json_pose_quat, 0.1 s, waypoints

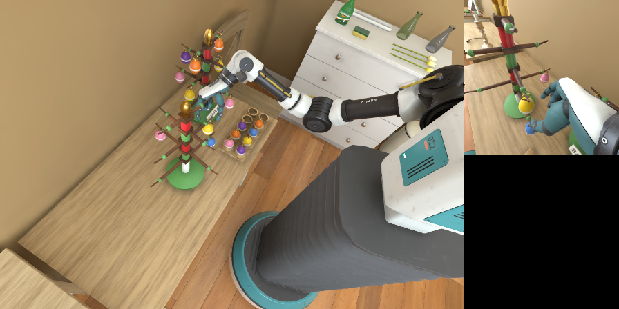R 568 -201 218, -16 47 -87, 94 34 0, 33, tips 15 14 124, 15 80 125, 6 43 73, -10 40 64, -22 40 57. Base. Camera 451 361 904, 0 -54 -84, -96 -25 16
{"arm": {"position": [0.568, -0.201, 0.218], "rotation": [0.209, -0.557, -0.790, -0.150], "gripper": 0.033, "thumb": [0.015, 0.014, 0.124], "index": [0.015, 0.080, 0.125], "middle": [0.006, 0.043, 0.073], "ring": [-0.010, 0.040, 0.064], "little": [-0.022, 0.040, 0.057]}, "base": [0.000, 0.000, 0.000]}

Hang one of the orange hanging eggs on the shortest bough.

{"arm": {"position": [0.555, -0.216, 0.228], "rotation": [0.209, -0.556, -0.791, -0.150], "gripper": 0.034, "thumb": [0.015, 0.013, 0.124], "middle": [0.006, 0.043, 0.072], "ring": [-0.010, 0.040, 0.066], "little": [-0.021, 0.040, 0.059]}, "base": [0.000, 0.000, -0.001]}
